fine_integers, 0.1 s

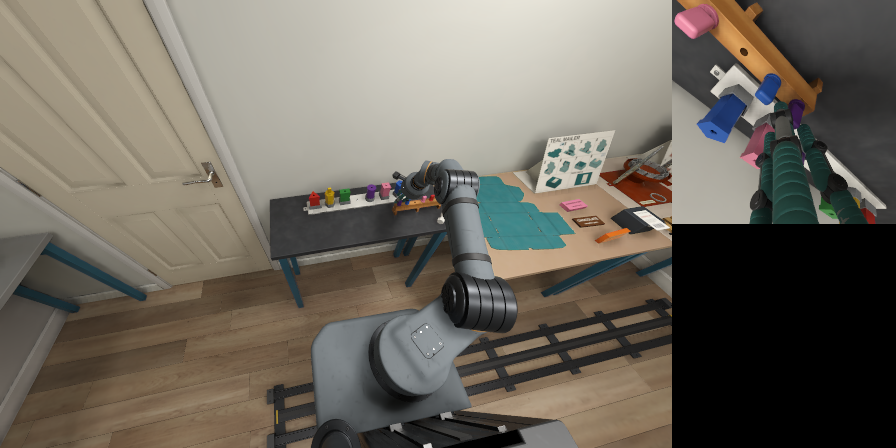R 725 -277 95, 45 2 -89, -89 -2 -45, 30. Base. Head -9 52. Camera 14 157 883, 61 -10 -79, -16 -99 0
72476,-27743,9531,-19800,19323,-4536,3049,0,0,0,-1632,9092

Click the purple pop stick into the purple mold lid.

72575,-27760,9132,-19784,19321,-4554,1018,3,-3,0,-1638,9088
